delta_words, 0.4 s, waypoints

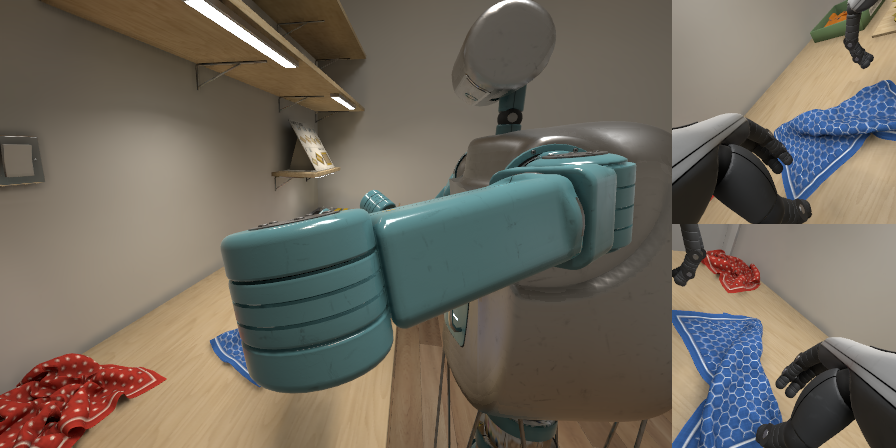R -9 327 776, -4 99 -14, -99 -2 12, 44, tips 15 17 124, 21 76 125, 4 76 126. L -74 317 564, 4 99 10, 81 3 -59, 43, tips 15 -18 124, 21 -76 125, 4 -76 125. Base. Camera 1220, 0 22 98, 100 -1 0

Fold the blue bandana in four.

R right 11 down 1 near 14 tipaway 1 cw 7 tipright 1 close 9t500508500i500496499m500496499 L left 16 down 2 near 1 tipnear 1 close 10t501494499i500503499m500503499 B500500500
